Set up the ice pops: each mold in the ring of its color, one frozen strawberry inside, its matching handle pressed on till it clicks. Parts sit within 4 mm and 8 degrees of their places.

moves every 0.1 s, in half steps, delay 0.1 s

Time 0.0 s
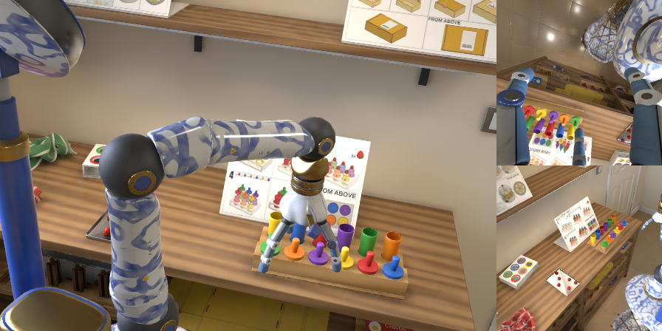C529 R539664459499600499408500539142t500418647i571541647m429541647e468599421

hold
R500494500
R500480500e500482500
R500466500e500464500
R500454500e500456500
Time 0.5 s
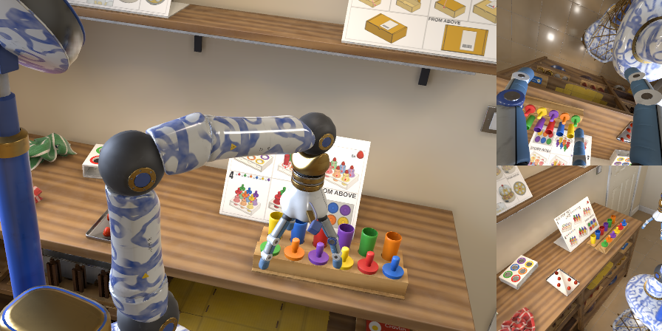C529 R539659459499600499408500539142t500418647i571541647m429541647e468595421

R500448500e500458500
R500454500e500460500
R500462500e500460500
R500468500e500460500
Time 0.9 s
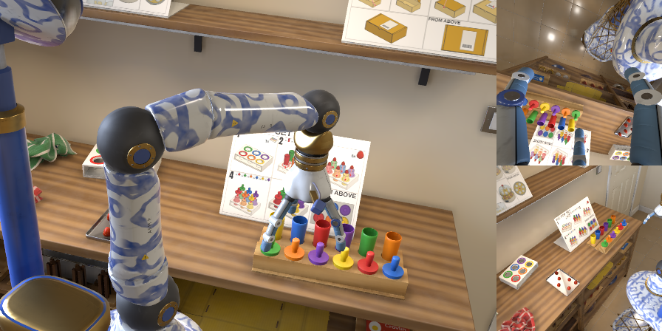C529 R539649459499600499408500539142t500418647i571541647m429541647e467586421

R500482500e500470500
hold
hold
hold
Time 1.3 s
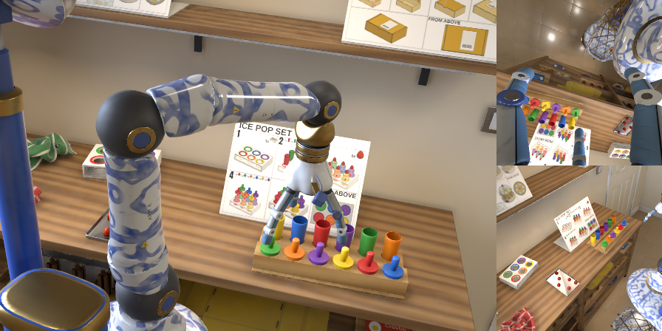C529 R539647459499600499408500539142t500418647i571541647m429541647e468582421

hold
hold
B502503501
B507511505
B514521509
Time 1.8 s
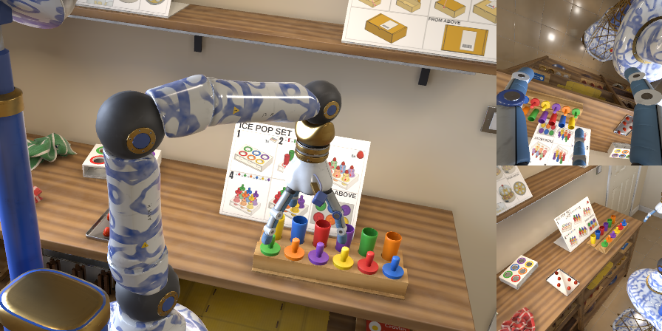C529 R538647460499600500408499539142t500418647i571541647m429541647e466582423

B520531513
B525539517
B529545519
B532550521
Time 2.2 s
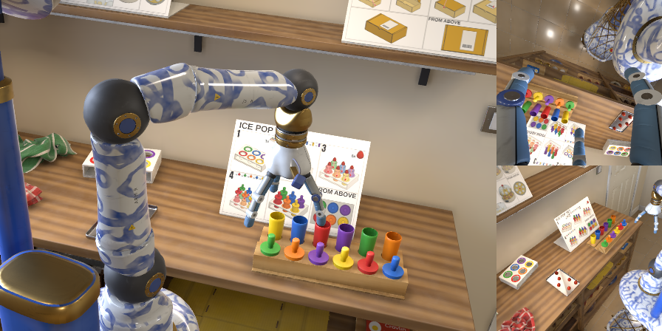C529 R526647478499600499406499535142t500418647i571541647m429541647e455582439

B534553522
B534554523
B533552522
B531550521
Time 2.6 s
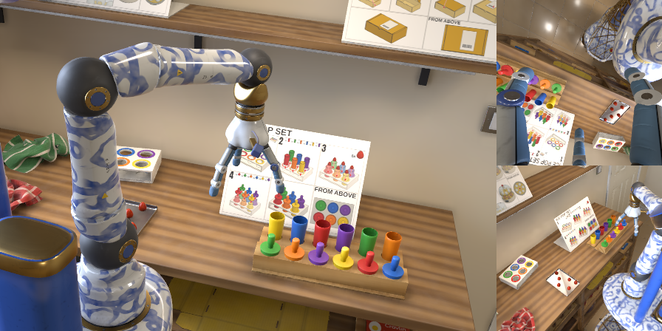C529 R505647505499600499404500528142t500418647i571541647m429541647e437582461

B528544518
B524536515
B518528512
B511518508
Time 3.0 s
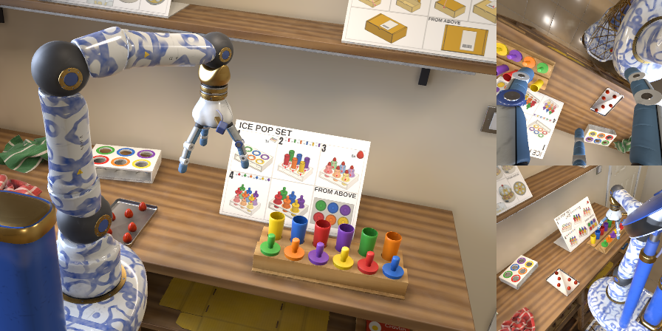C529 R488647525500600499403500523142t500418647i571541647m429541647e424582475

B505508503
hold
hold
hold
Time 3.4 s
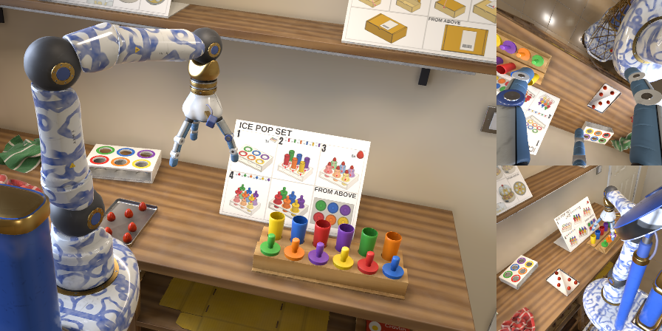C529 R485647528499600499402500522142t500418647i571541647m429541647e422582477

hold
R505504504500502500500
R518514518499504497500
R535528533498508495500e516496550
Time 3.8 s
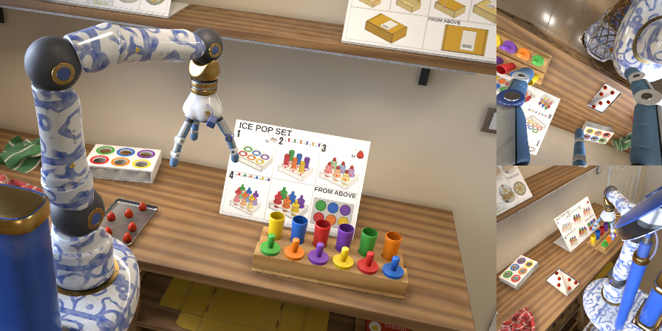C529 R487648529500600499403500524142t500418647i571541647m429541647e423582479

R550544544498514495500e528498567
R558558546501516498500
R559564539504514500500
R551558529506514501500
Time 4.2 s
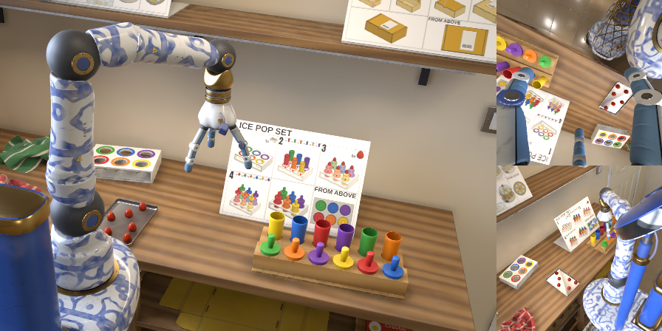C529 R497659537501600498405502532142t500418647i571541647m429541647e432583494

R533540518504510500500e536506522
R514518509
R504504500
hold
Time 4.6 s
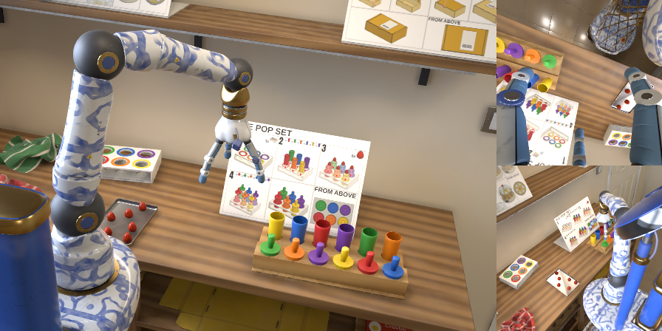C529 R503666541501600500407501538142t500418647i571541647m429541647e437583497

hold
R518518513502504501500t500504500i497498500m503498500
R535538528502508501500t500509500i492495500m508495500
R552554540500514500500t500512500i490494500m510494500
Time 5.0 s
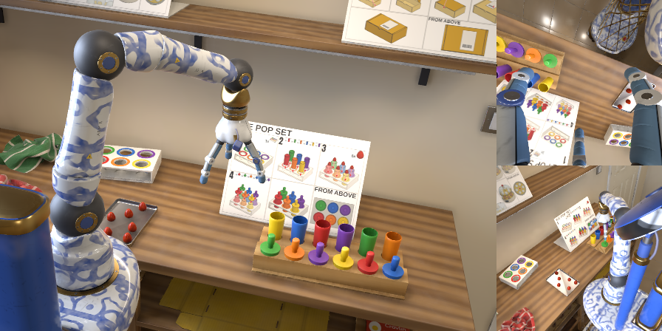C529 R506669543500600501408500540142t500421647i569540647m431540647e442585500

R562564547501520498500t500510500i491495500m509495500
R567570550504524497500t500507500i491495500m509495500
R567572550504528495500t500505500i491495500m509495500
R566570552504528495500t500505500i491495500m509495500
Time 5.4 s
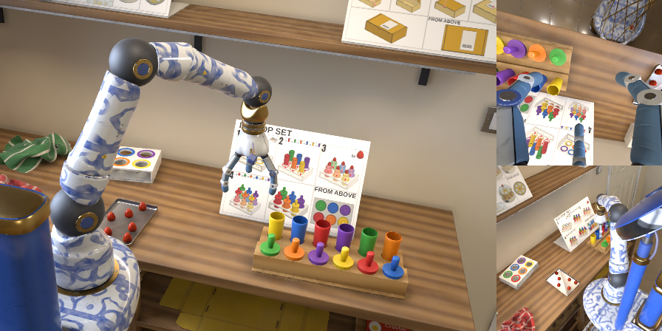C529 R520683553501600501416500554116t500433647i557533647m443533647e457593512

R566570552504528497500t500506500i491495500m509495500
R565574549504528497500t500507500i490495500m509495500
R562574547504524495500t500508500i490495500m509495500
R546566538504518495500t500508500i490494500m510494500
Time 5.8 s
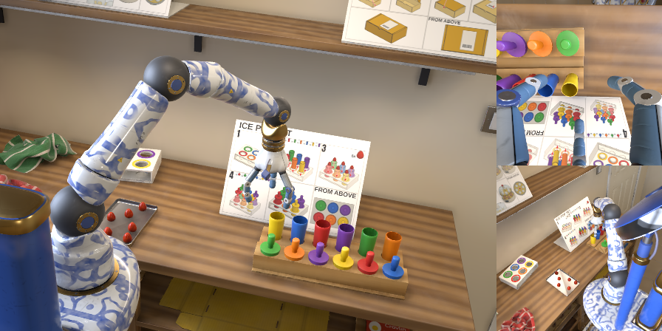C529 R534699564502600502428500570094t500441647i545527647m454527647e471606523

R534554525504514497500t500508500i496497500m504498500
R518530513t500508500i496497500m504498500
Rt500508500m503498500
Rt500500499m502499499
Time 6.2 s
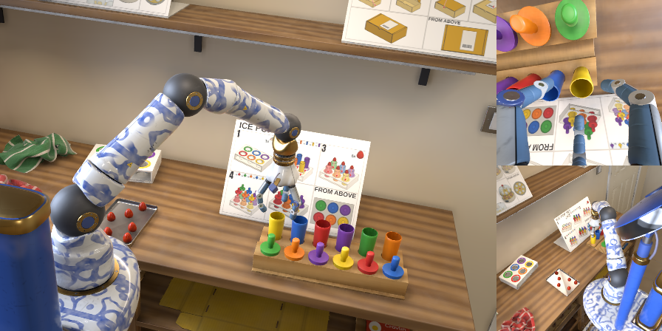C529 R540709568504600503434500575077t500451647i539522647m461523647e475612527

Rt500508498i487493497m513492497
Rt500502500i499500500m501499500
Rt500506500i495497499m505497499
Rt500501501i506503501m495503501
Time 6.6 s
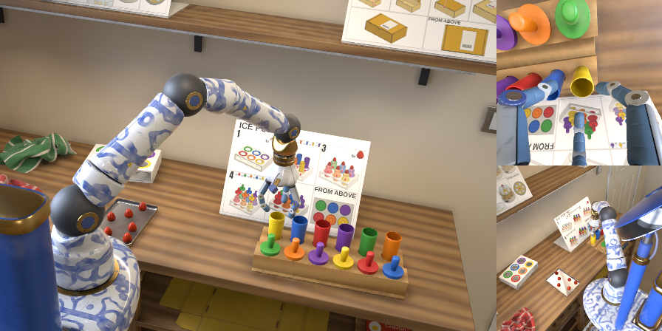C529 R540708568504600504434500575063t500456646i532519646m467519646e475612526

Ri504502500
hold
hold
hold
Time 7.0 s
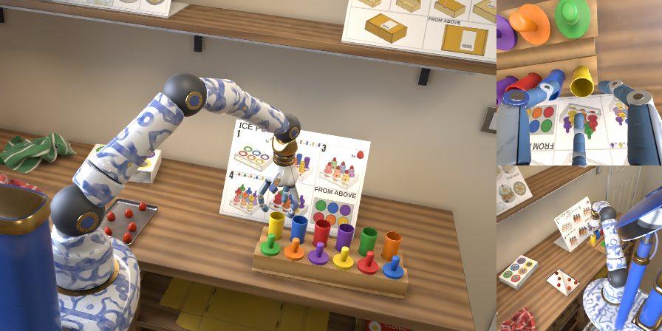C529 R540708568504600504434500575068t500458647i537521646m464521646e475612526

R497518501t500503500i498499500m502499500
R495536502t500505500i496498500m504498500
R496542503t500505500
R497536501t500506500i496498500m504498500
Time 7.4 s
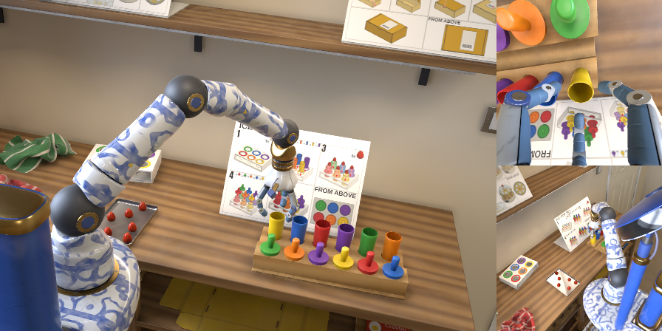C529 R540715569504600503434500575062t500462647i534520646m466519647e476614528

R500526500t500506500i496498500m504498500
R500518500t500506500i496498500m504497500
R500510500t500506500i496497500m504497500
Rt500506500i496497500m504498500
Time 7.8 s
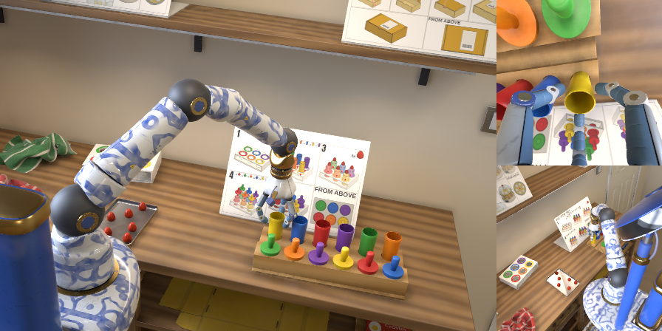C529 R540719569504600503434500575050t500469647i530517646m471517647e478616528

Rt500506500i496498500m504498500
Rt500506500i496498500m504498500
Rt500501500i501500500m504498500
Ri501500500m504498500
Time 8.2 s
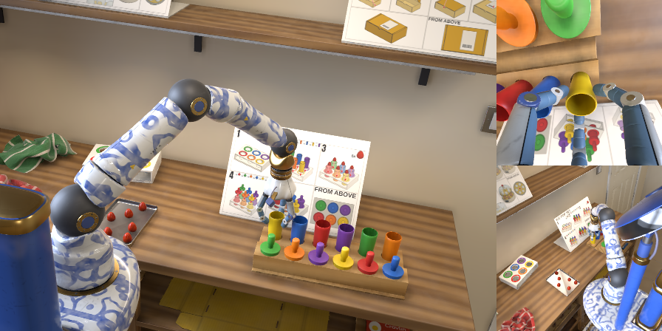C529 R540719569504600504434500575042t500474647i527517647m475514647e477616528

Rt500499499m504498500
R500494500m504497500
R499472502t500504499i496498499m502498499
R493450505t500508498i491495497m507496497
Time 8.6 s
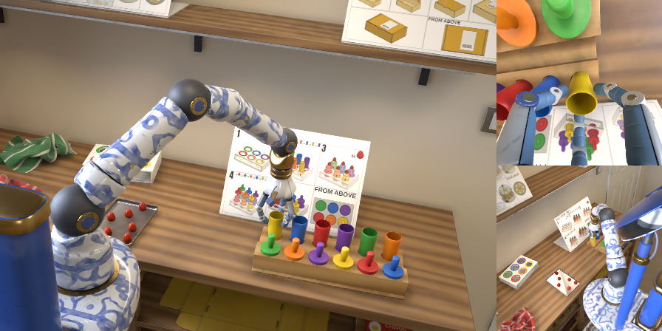C529 R540717569504600504434500575041t500473647i529517647m478513647e477615528

R471444519t500512496i486492495m511494494
R446448538500496500500t500509497i490493496m509495496
R424458552500494500500
R414468559500494500500
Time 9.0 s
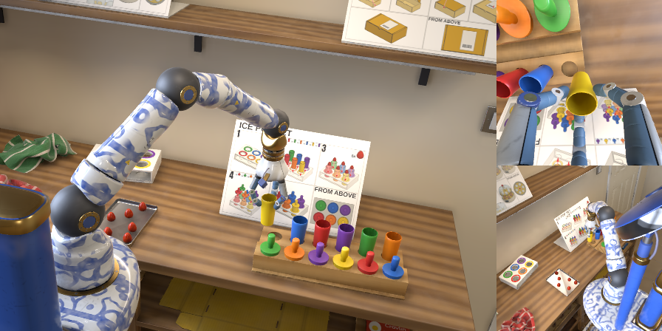C529 R529706577505600504433500574039t500475646i527516646m479512646e468607528

R412476562499494502500i490494497
R412482562499494502500
R410486563500492500500
R408488562500492500500
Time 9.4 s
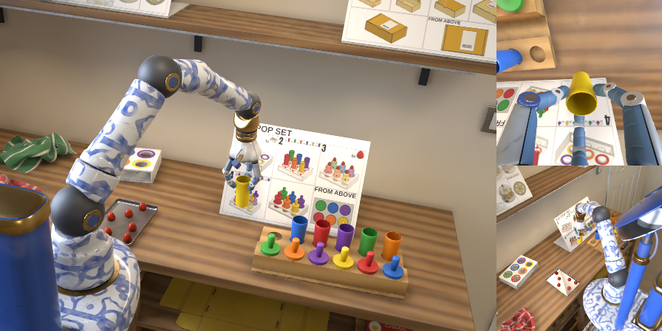C529 R509701590505600504429501570039t500475646i527516646m479512646e458604532

R409486565499492502500
R412486564499492502500
R411488561499492502500
R410488563502492501500
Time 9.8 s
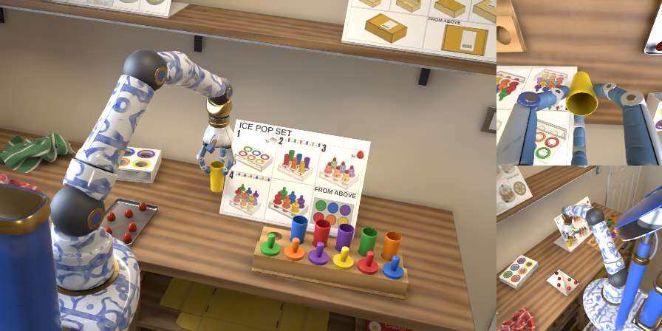C529 R490698605504600503425501566039t500475646i527516646m479512646e450604537

R410488563502490501500
R410488563499490502500
R410488563500492500500
R410488563502492501500
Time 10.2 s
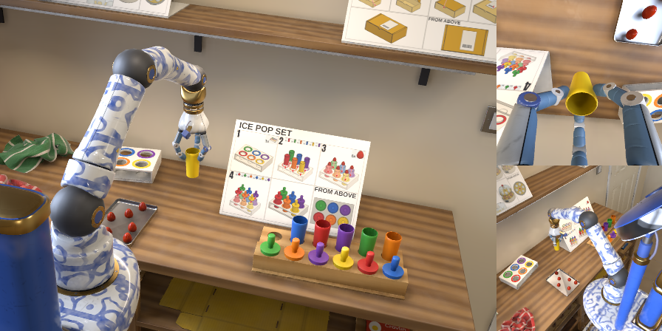C529 R470696619504600504421501561039t500475646i527516646m479512646e443606544

R410488563502492501500
R410488563502492501500
R411488561500492500500
R411490561500494500500
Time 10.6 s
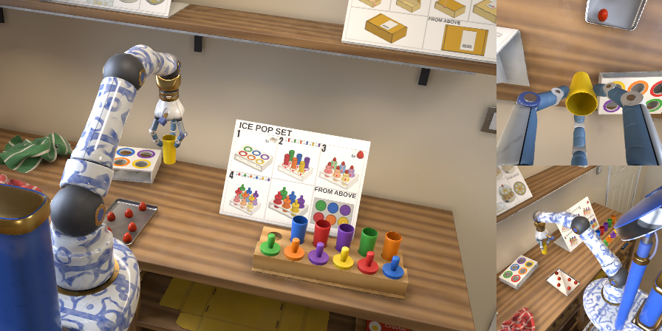C529 R450693633504600504417501556039t500475646i527516646m479512646e435613552

R412494564501494503500
R415498561501494503500t500509497i489492496m509496497
R429506550502496501500t500511496i487492495m511495496
R447512537502496501500t500512496i486491495m512494495
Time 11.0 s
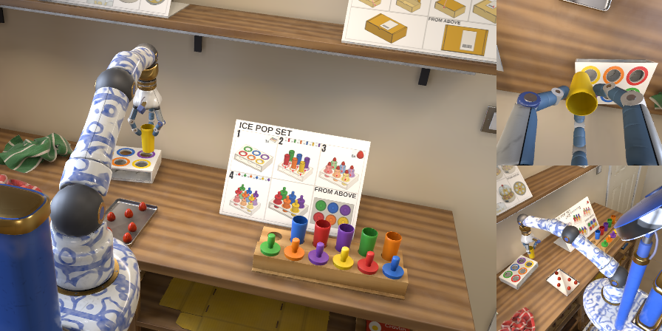C529 R432693646503600504415501553039t500475646i527516646m479513646e427628562

R473508518m512493495
R493504505t500509497i488492496m510494496
Rt500507497i490493496m508495497
hold
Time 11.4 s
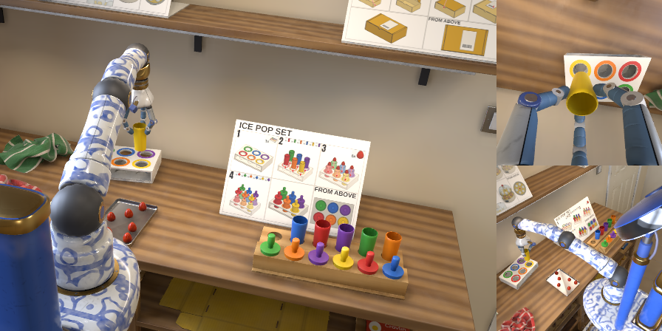C529 R428694649503600504414500552039t500475647i527516646m479513646e426632565

hold
Rt500508497
R502498501
hold
R500498500
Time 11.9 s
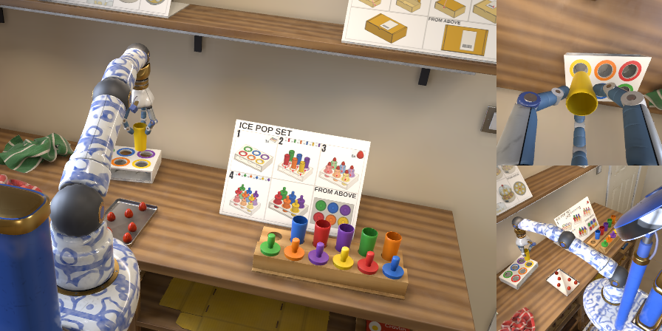C529 R428694649503600505414500552039t500475646i527516646m479513646e426632565

R500498500
hold
hold
R504528497
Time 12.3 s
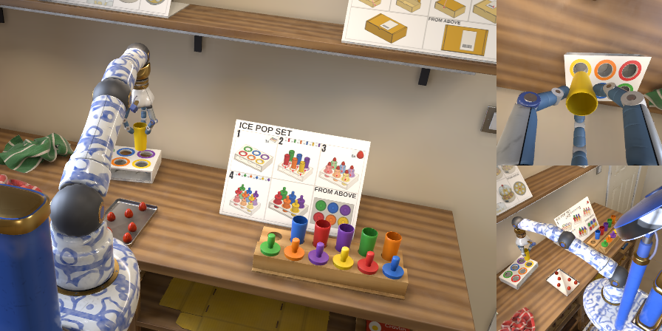C529 R428694649503600505414500552039t500475646i527516646m479513646e426633565

R506558496
R505568498501500503500
R500568500t500510496i488493496m510494496
R500564500t500511496i486492495m511494495
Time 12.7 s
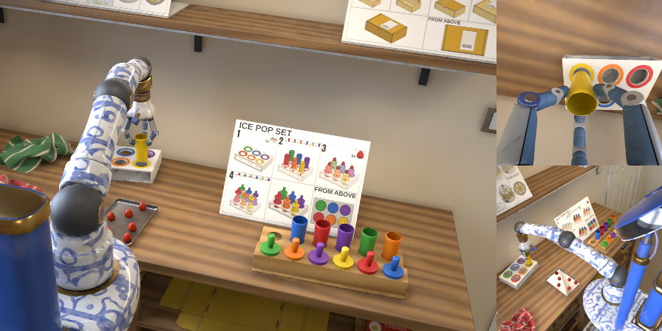C529 R429708649501600505414499551039t500475646i527516646m479513646e427634565

R500558500t500512496m512493495
R500546500i486491495
R500534500
R500516500t500508497i490493497m508496497
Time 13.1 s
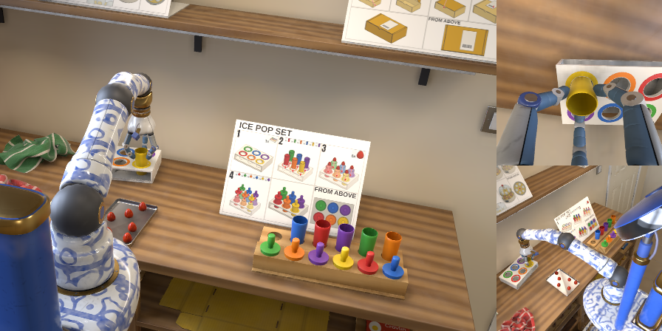C529 R429719649501600505414499551038t500476646i527517646m479513646e427637566

hold
Rm508495497
hold
R500502500t500506498i492495498m506496498
Rt500502499i497498499m502499499
Rt500499500i501500500m500501500
R501504498t500499500i501500500m499501500
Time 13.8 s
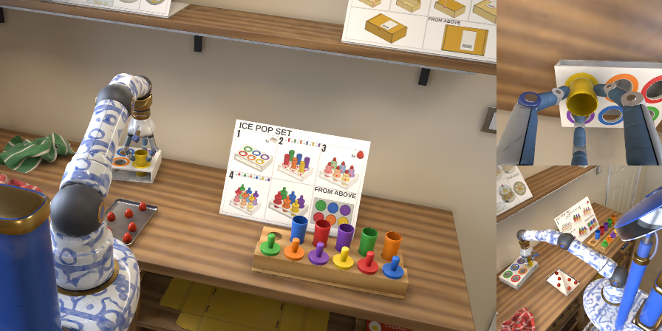C529 R429719649501600505414499551040t500475646i528517647m478514646e427637566

Rt500498500i502501500m499501500
R500500500t500497500i502501500m498501500
Rt500493500i505503500m494503500
Rt500487500i509505500m489505500
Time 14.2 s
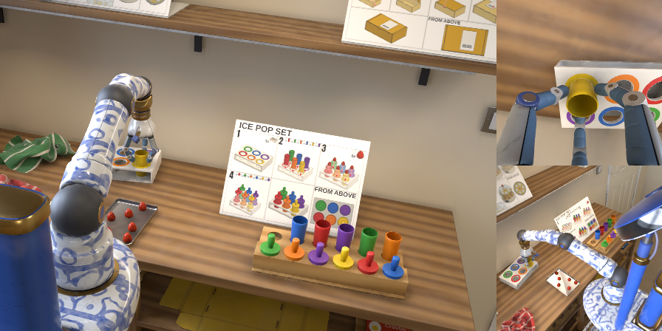C529 R429719649501600505414499551045t500472647i530519647m476515646e427637566

R500496500t500487500i510505500m488506500
R500472500i506502500
R504446497i502500500
R519426487501502498500i498498500
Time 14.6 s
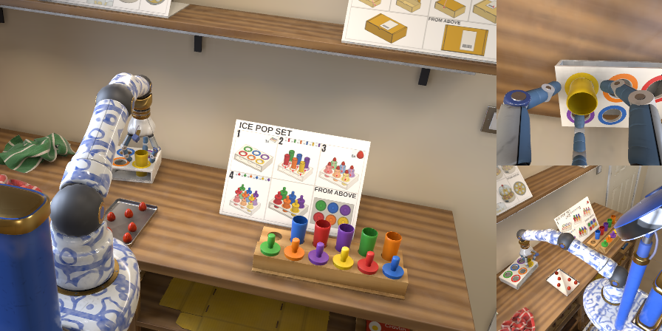C529 R429715649501600505414499551069t500458647i539523647m465521646e427634565

R539422474502502496500m499500500
R562436459502502496500i498499500
R578454449502504496500
R587472444502504496500
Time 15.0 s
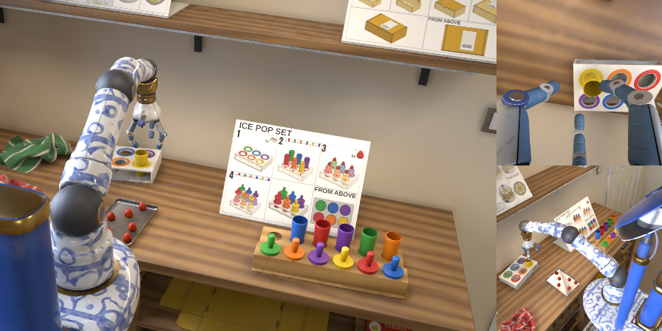C529 R440701642504600507415499553069t500458647i537521647m463521646e432619556

R588486442503504495500e523446456
R588494442501504494500
R588498442501504494500
R589502443503504495500
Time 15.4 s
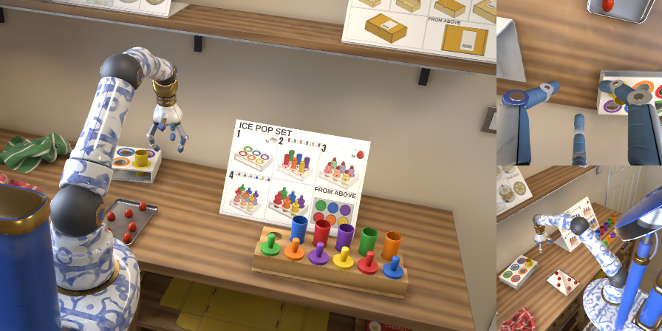C529 R459698629508599509417501556069t500458647i537521647m463521646e438608547

R589504443503506493500
R590504441503506493500
R589502440503504493500
R588502442503504493500
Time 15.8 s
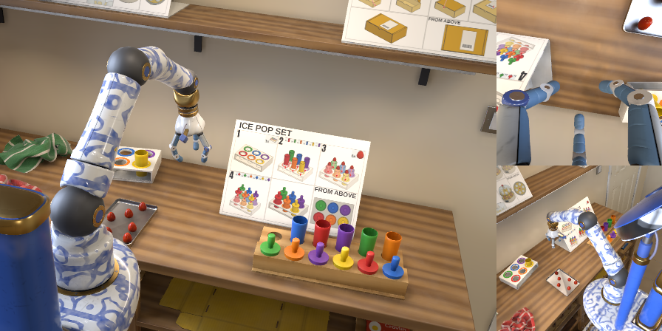C529 R479699616512599512419503559069t500458647i537521647m463521646e444602539

R589502443503506493500
R590502441503506493500
R590504441503504493500
R589502443503504493500
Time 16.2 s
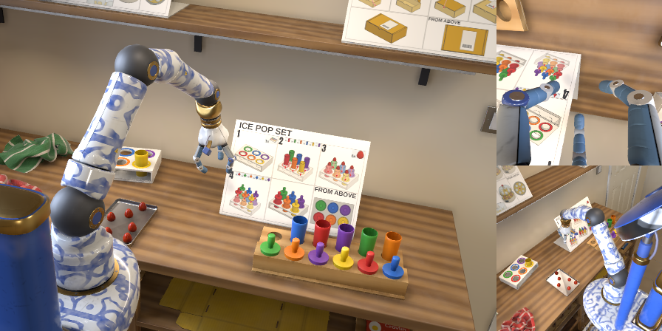C529 R499699603518597514422505562069t500458647i537521647m463521646e450600532

R589502443503506493500
R590504441503506495500
R589504440503504495500
R588504442503504493500
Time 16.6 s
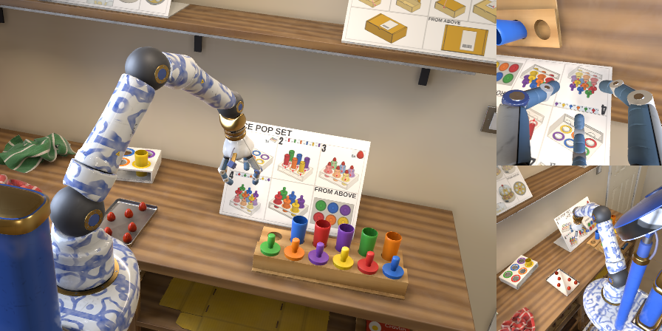C529 R519700590522596516424507565069t500458647i537521647m463521646e458600527

R589504443503504493500
R589506443503504493500
R590508441503506495500
R588514442503504495500
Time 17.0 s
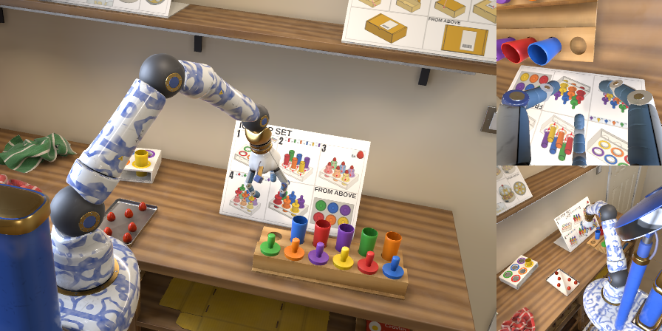C529 R538702577527595518426509567069t500458647i537521647m463521646e467602521

R583522447503504495500
R565532458
R543536472502502496500
R520522485
